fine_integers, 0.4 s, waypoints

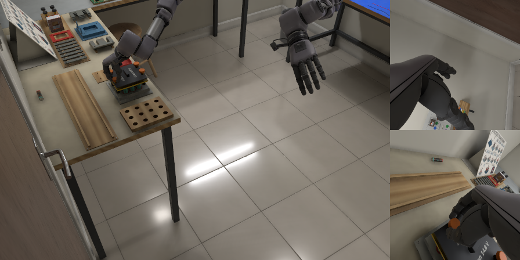R 356 -448 899, 2 1 -100, -20 -98 -1, 18, tips 15 30 123, 22 62 125, 5 65 125, -12 42 57, -28 39 51. L 481 332 1119, 34 53 -78, -92 2 -39, 96, tips 15 12 123, 26 -105 124, 5 -106 125, -16 -106 122, -40 -102 103. Base. Camera 1427 305 1778, -68 -25 -69, -32 95 -2
35565,-44832,89885,-31146,3186,-267,1836,1488,3012,12331,2178,6181,12491,500,6515,12523,-1169,4212,5655,-2754,3921,5137,48097,33178,111934,-18250,16610,1456,9600,1503,1198,12309,2592,-10542,12444,500,-10619,12530,-1612,-10633,12168,-3972,-10202,10318,0,0,0

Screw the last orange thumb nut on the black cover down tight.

35284,-44783,89842,-26970,16055,-24,275,1630,3853,12145,2196,5855,12390,500,5831,12288,-1152,4175,5676,-2742,3975,5083,48006,33192,111887,-18257,16623,1462,9600,1500,1195,12310,2592,-10540,12445,500,-10616,12531,-1612,-10633,12168,-3972,-10201,10319,2,-4,-1
